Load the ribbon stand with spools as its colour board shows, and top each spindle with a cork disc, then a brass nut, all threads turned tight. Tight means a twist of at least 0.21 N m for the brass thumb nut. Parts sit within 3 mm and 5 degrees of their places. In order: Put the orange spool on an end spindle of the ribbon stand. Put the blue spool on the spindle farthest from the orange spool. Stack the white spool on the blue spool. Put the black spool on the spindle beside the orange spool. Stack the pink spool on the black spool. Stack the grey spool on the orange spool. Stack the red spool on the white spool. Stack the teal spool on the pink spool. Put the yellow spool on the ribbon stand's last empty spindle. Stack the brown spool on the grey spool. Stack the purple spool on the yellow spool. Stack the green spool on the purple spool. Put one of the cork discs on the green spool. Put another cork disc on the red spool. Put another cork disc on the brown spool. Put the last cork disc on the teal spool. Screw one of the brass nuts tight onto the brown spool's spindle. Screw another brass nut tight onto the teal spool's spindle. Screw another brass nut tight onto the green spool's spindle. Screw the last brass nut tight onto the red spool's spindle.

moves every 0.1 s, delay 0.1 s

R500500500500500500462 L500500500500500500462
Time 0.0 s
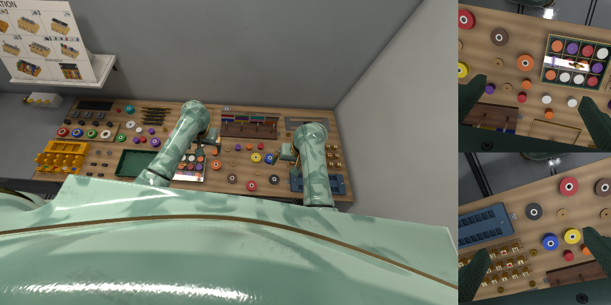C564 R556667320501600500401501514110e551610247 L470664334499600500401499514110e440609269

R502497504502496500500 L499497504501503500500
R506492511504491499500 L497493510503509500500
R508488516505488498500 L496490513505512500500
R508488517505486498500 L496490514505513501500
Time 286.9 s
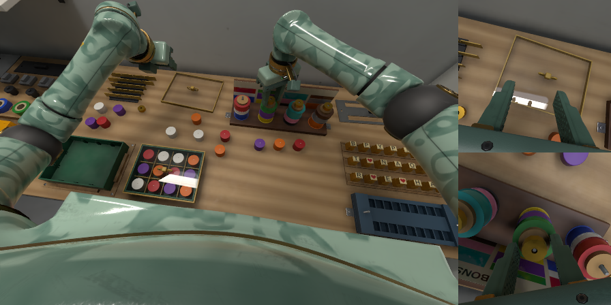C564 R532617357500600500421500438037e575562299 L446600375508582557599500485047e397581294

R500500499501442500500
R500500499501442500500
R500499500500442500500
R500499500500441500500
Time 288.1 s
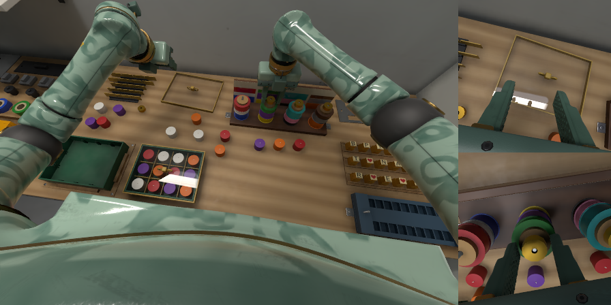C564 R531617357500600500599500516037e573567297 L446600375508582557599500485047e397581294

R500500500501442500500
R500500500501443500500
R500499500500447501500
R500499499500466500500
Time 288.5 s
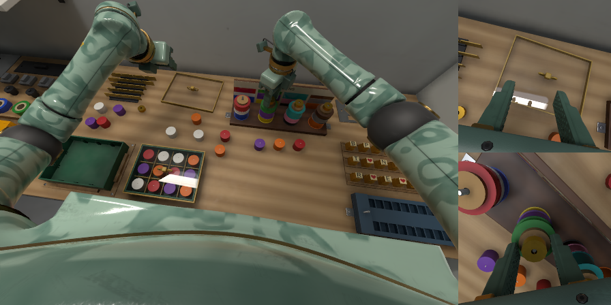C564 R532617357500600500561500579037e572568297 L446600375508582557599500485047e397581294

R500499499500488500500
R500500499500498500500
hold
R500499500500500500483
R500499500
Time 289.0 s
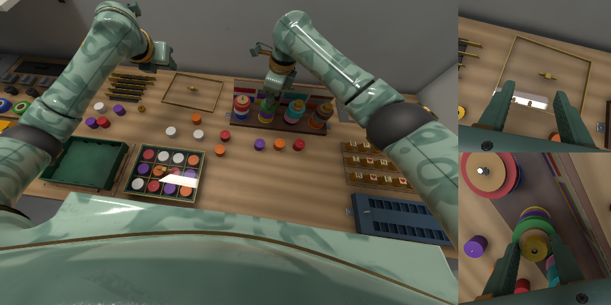C564 R532617357500600500544500590037e572568297 L446600375508582557599500485047e397581294

hold
hold
R500499500500504500500
R500499500500525500500
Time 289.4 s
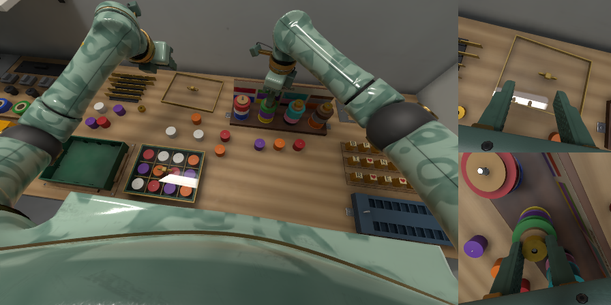C564 R532617357500600500544500590027e572568297 L446600375508582557599500485047e397581294

R500500500500546500490
R500500500500556500500
R500500500500558499500
R500500500499558499500
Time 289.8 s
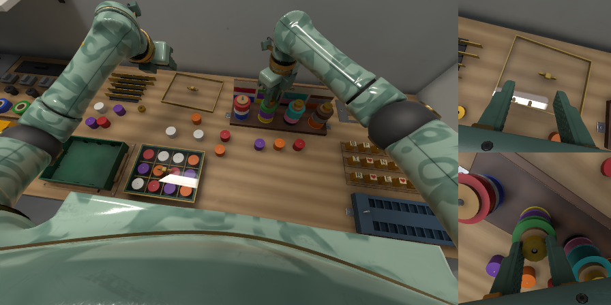C564 R532617357500600500591500541027e573567297 L446600375508582557599500485047e397581294

R500500500499558500500
R500500500500558500500
R500500500500558500500
R500500500500558499500
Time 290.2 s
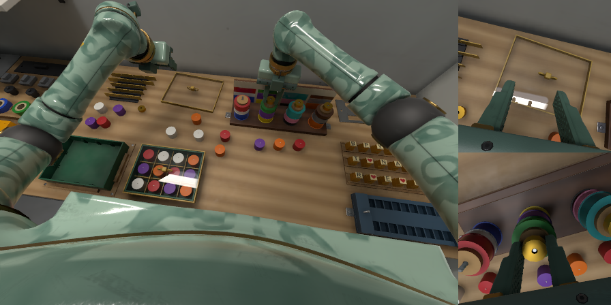C564 R532617357500600500594500467027e573566298 L446600375508582557599500485047e397581294

R500500500499558499500
R500500500499558500500
R500500500500558500500
R500500500500558499500
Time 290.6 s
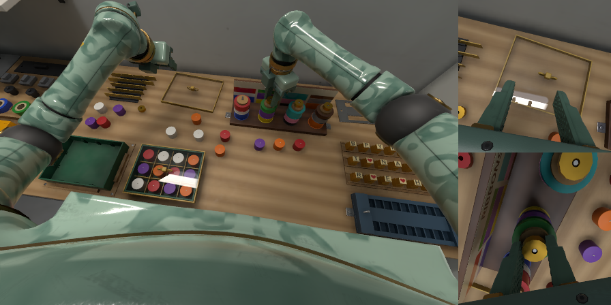C564 R532617357500600500525500403027e574564298 L446600375508582557599500485047e397581294

R500500500499558499500
R500500500499558500500
R500500500499558500500
R500500500499558500500
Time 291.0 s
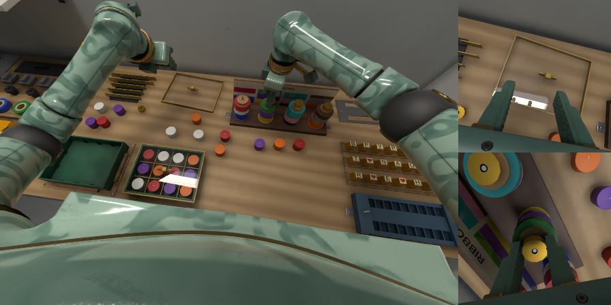C564 R532617357500600500441500419027e575562299 L446600375508582557599500485047e397581294

R500500500499558500500
R500500500500559500500
R500500500500558500500
R500500500499558500500
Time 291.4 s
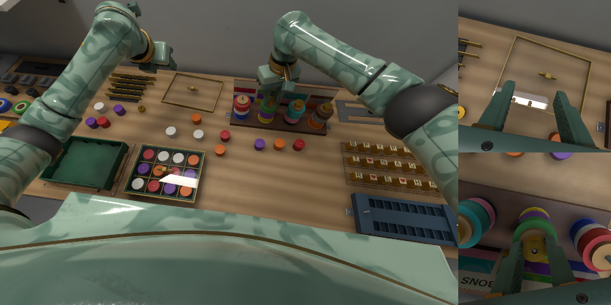C564 R532617357500600500400500493027e576560300 L446600375508582557599500485047e397581294

R500500500499558500500
R500500499500558499500
R500500499500558499500
R500500499499558499500
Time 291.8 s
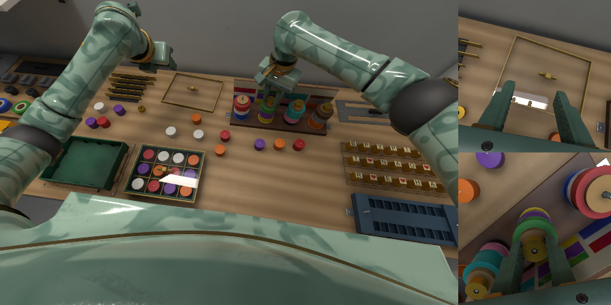C564 R532617357500600500431500573026e577557300 L446600375508582557599500485047e397581294

R500500499499554500500
R500500499500533500500
R500500499500512500500
hold
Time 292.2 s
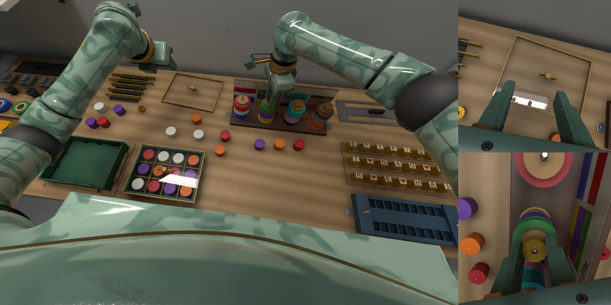C564 R532617357500600500486500599026e577556300 L446600375508582557599500485047e397581294

hold
R500500499500500500511
hold
hold
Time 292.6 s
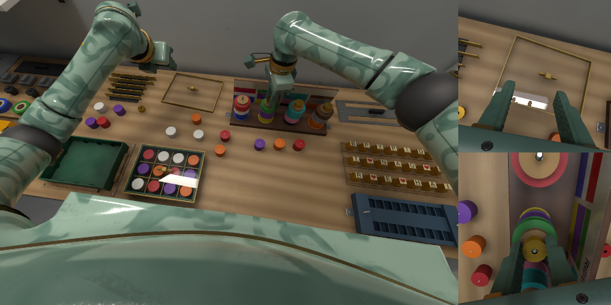C564 R531617357500600500487500599028e577556300 L446600375508582557599500485047e397581294

R500499500
R500499500500496500500
R500499500500476500500
R500499500500456500500
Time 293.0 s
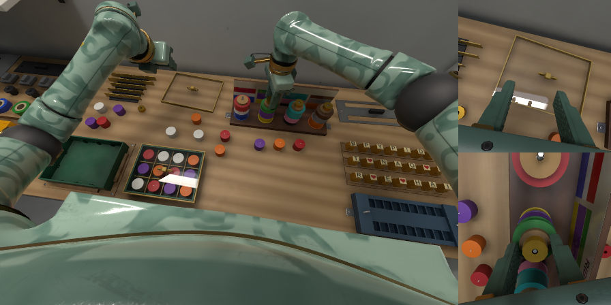C564 R532617357500600500485500599037e577556300 L446600375508582557599500485047e397581294

R500499500501447500500
R500500499501445500500
R500500499500444500500
R500499500500444500500
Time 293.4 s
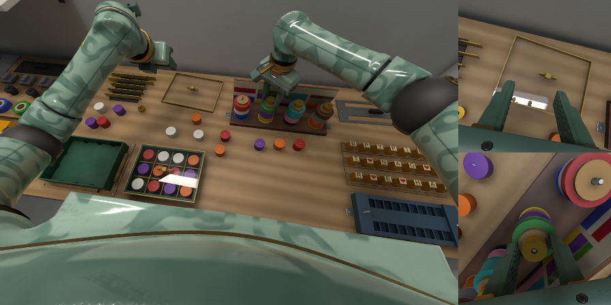C564 R532617357500600500422500563037e576558300 L446600375508582557599500485047e397581294

R500499500500444501500
R500500499500445501500
R500500499501445500500
R500499500501444500500
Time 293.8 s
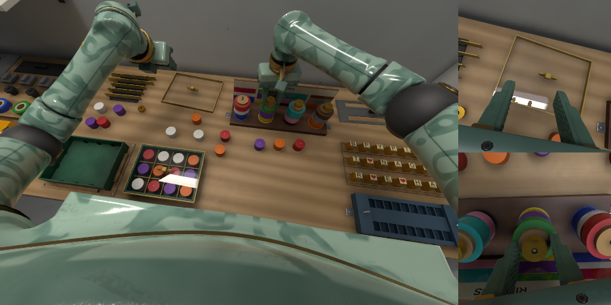C564 R531617357500600500403500474037e575561299 L446600375508582557599500485047e397581294

R500499500500444500500
R500500500500445500500
R501500499501445500500
R500499499501444501500
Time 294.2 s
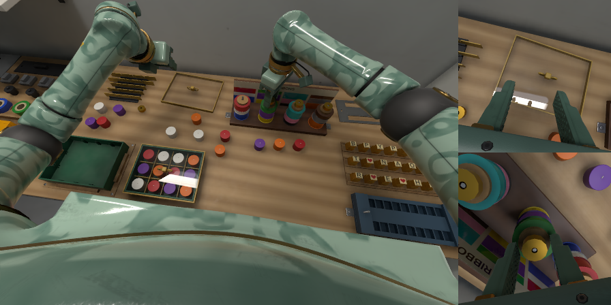C564 R532617357500600500455500411037e575563299 L446600375508582557599500485047e397581294

R500499500500444501500
R500500500500444500500
R500500500501445500500
R500499499501444501500
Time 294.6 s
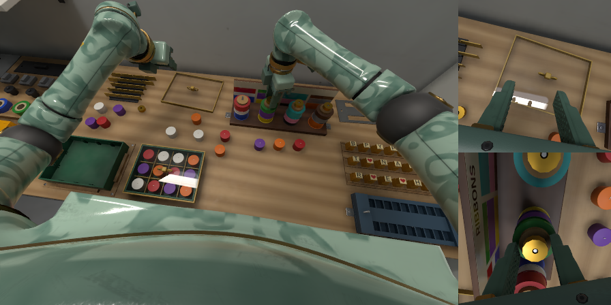C564 R532617357500600500526500404037e574564298 L446600375508582557599500485047e397581294

R500499499501444501500
R500500499501448500500
R499500500500468500500
R500499500500489500500
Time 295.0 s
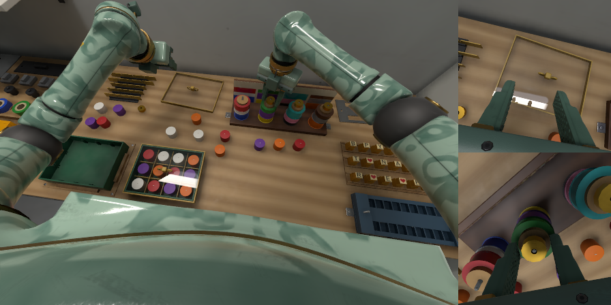C564 R532617357500600500591500459037e573566298 L446600375508582557599500485047e397581294

R500499500
hold
R500500499500500500483
hold
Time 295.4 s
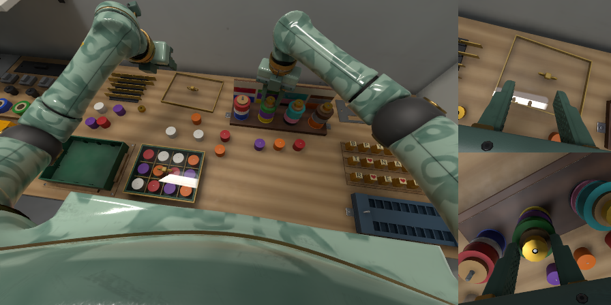C564 R531617357500600500593500462037e573566298 L446600375508582557599500485047e397581294

hold
hold
R500499500500504500500
R500499500500521500500
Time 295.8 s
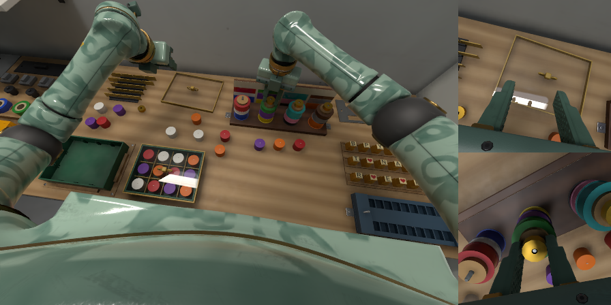C564 R532617357500600500592500462027e573566298 L446600375508582557599500485047e397581294

R500499500500540500490
R500499500500549499500
R500499500499550499500
R500499500499550500500
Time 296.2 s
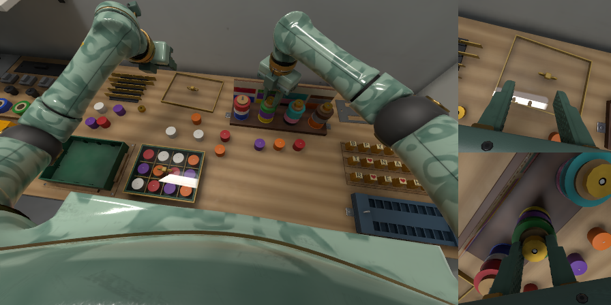C564 R532617357500600500556500417027e574565298 L446600375508582557599500485047e397581294

R500499500500551500500
R500499500500551499500
R500499500499550499500
R500499500499551500500
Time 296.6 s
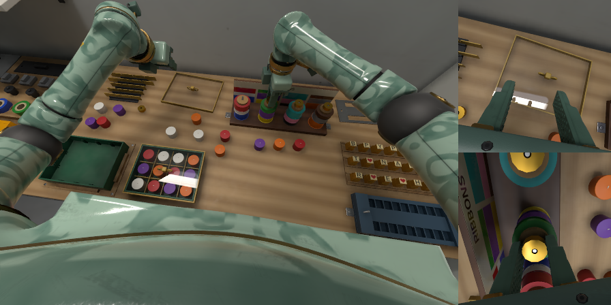C564 R532617357500600500492500400027e575564298 L446600375508582557599500485047e397581294

R500499500499551500500
R500499500499551500500
R500499500500551500500
R500499500500551500500
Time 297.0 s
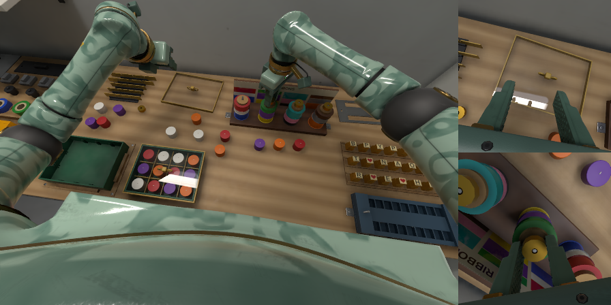C564 R532617357500600500426500433027e575562299 L446600375508582557599500485047e397581294

R500500499499550500500
R500500499499550500490
R500500499499551500500
R500500499499552500500
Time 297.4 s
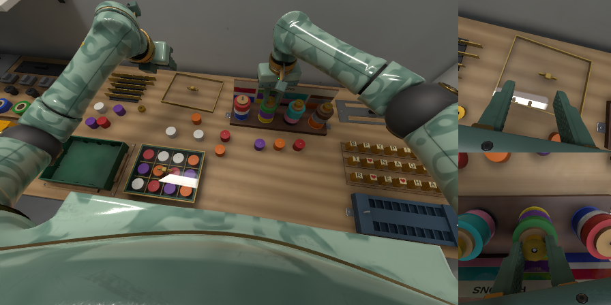C564 R532617357500600500401500512026e576559300 L446600375508582557599500485047e397581294

R500500499500548500500
R500500499500531500500
R500500500500511500490
R500499500500502500490
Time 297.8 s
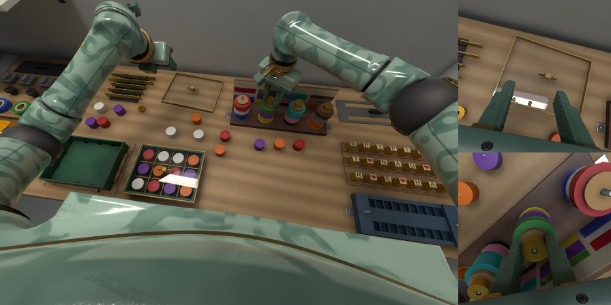C564 R532617357500600500421500562028e576558300 L446600375508582557599500485047e397581294

R500499500500501500490
hold
hold
R500499500500521500500
R500499500500543499500
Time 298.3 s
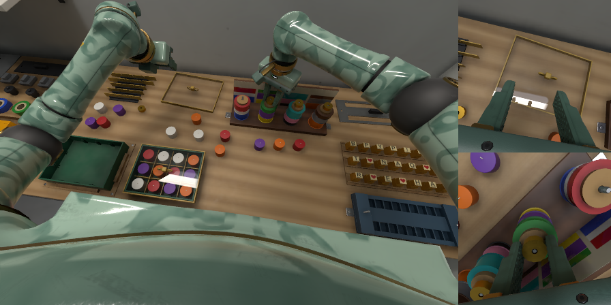C564 R532617357500600500424500565028e576558300 L446600375508582557599500485047e397581294

R500500499500551499500
R500500499500548500500
R500500499499530500500
R500499499499512500490
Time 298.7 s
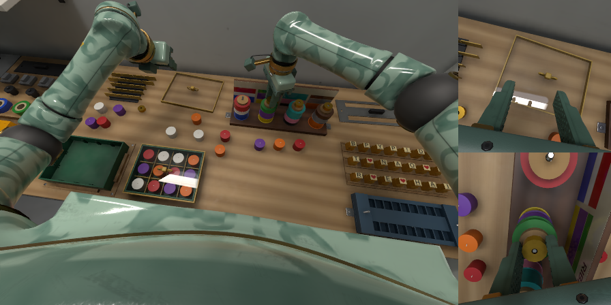C564 R532617357500600500485500599028e577556301 L446600375508582557599500485047e397581294

R500499500500503500490
R500500500500500500490
hold
hold
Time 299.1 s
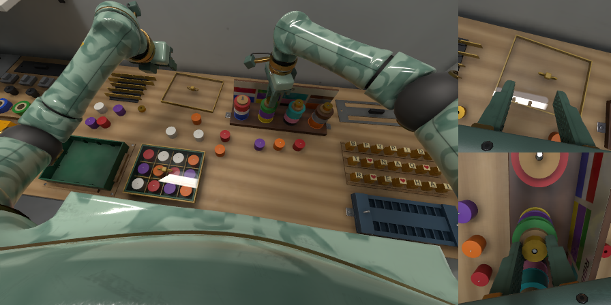C564 R532617357500600500487500599027e577556301 L446600375508582557599500485047e397581294

R500499499500500500510 L500500500500500500495
hold
L500499499
hold
R500498500 L499500499
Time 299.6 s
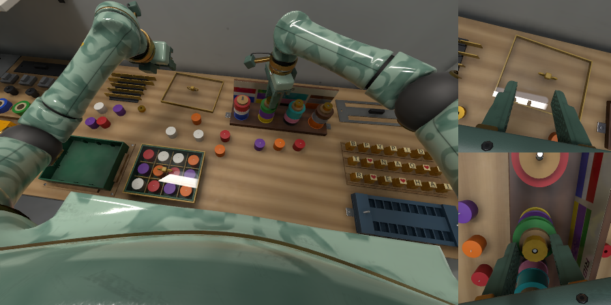C564 R532617357500600500487500599037e577556301 L446600375508582557599500485042e397581294

R500491500 L493506499498499500500
R501482499500498500500 L484513497494497501500
R507477498500489501500e509493499 L473523495487493501500
R514476498499479503500e514495497 L465532493481489501500
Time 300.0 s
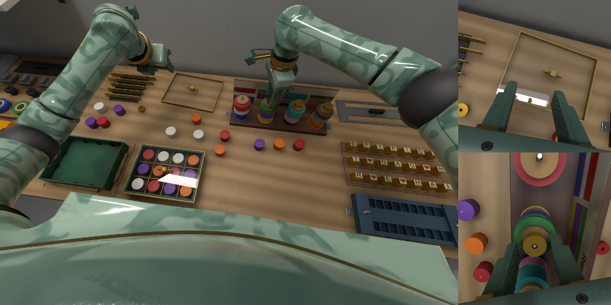C564 R532613357500600500486500599037e578554301 L443603375507584554599500487042e396580293

R518484497498467505500 L461535491477487501500
R520493497498459505500 L460535490475486500500
R520497496497455505500 L461534490476486499500
R518497496495454504500 L464531491479488498500
